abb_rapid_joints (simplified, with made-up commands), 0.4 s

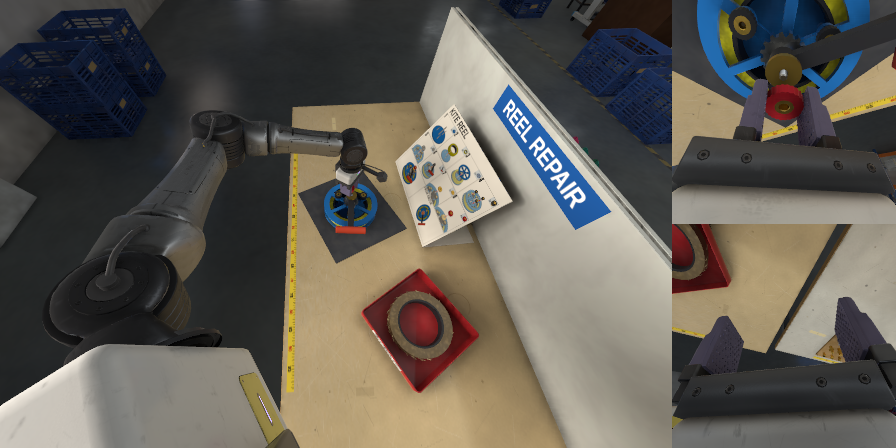R joints 104 72 -94 125 99 -95 53, 400 -340 361, 0 0 -100, 0 -100 0, 94. L joints 70 60 -86 89 80 -76 139, 533 411 139, 0 0 -100, -94 -34 0, 32. Torso joints 409. Head 52 60. Camera 200 52 741, 30 39 -87, 79 -61 0
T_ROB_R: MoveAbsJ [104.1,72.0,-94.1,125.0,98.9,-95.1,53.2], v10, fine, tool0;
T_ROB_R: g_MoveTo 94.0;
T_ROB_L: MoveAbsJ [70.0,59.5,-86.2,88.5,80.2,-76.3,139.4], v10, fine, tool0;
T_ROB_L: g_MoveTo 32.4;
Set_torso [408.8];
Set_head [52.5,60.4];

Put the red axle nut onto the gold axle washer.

T_ROB_L: MoveAbsJ [69.4,58.1,-85.5,87.7,79.7,-76.7,149.6], v30, fine, tool0;
T_ROB_L: g_MoveTo 0.2;
Set_head [52.3,60.4];
